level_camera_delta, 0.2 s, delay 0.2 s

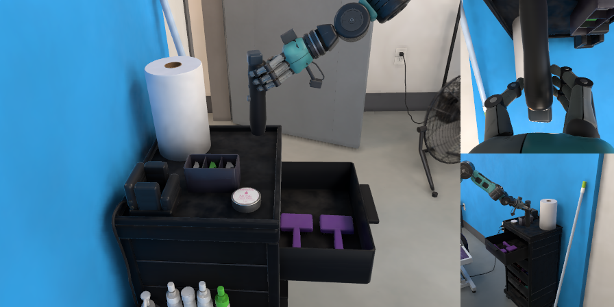R 42 337 885, -88 48 6, -7 -1 -100, 36, tips 0 -25 121, 19 24 123, 0 27 123, -19 24 123. Camera 1380, -4 52 85, 100 7 0

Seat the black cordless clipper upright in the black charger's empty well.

R429462438500509499485t500530487i500483495m500482495r500483495
